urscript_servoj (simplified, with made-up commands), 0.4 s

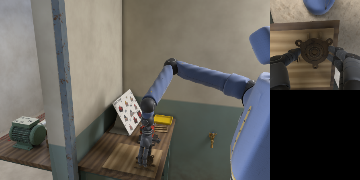R joints 100 25 -114 115 -68 -1 90, 641 -45 71, 0 1 -100, 2 100 1, 83, tips 0 -56 177, 15 50 178, -15 50 178. Torso joints 733. Base. Camera 295 1045 882, 35 -89 -30, -93 -37 1
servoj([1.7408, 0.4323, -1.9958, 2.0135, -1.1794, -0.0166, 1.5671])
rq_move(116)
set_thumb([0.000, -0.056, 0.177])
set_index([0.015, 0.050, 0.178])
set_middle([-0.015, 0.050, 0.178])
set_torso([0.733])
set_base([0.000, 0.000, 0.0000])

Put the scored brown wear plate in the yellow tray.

servoj([1.7738, 0.5013, -2.0077, 2.0417, -1.1822, 0.0021, 1.5647])
rq_move(141)
set_thumb([0.000, -0.037, 0.175])
set_index([0.015, 0.034, 0.176])
set_middle([-0.015, 0.034, 0.176])
